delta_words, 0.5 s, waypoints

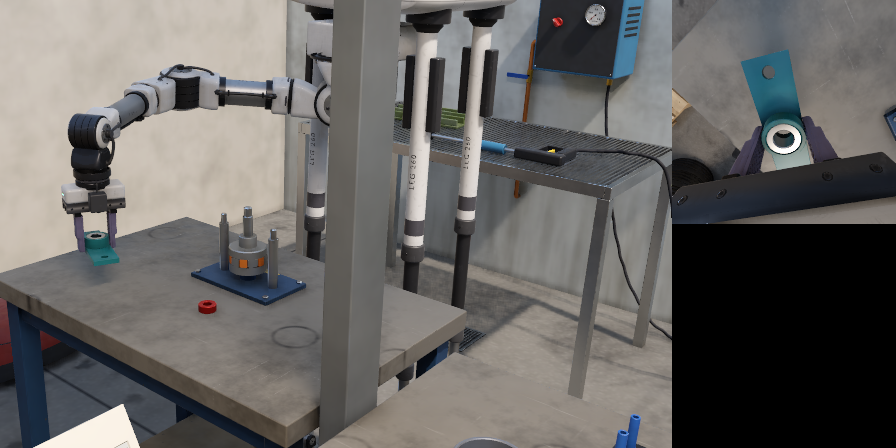R -452 569 1467, 0 100 0, 88 0 47, 48. Base. Camera 651, 1 33 94, 100 -4 0

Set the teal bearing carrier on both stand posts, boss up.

R right 168 up 86 away 10 ccw 14 close 11 B500500500
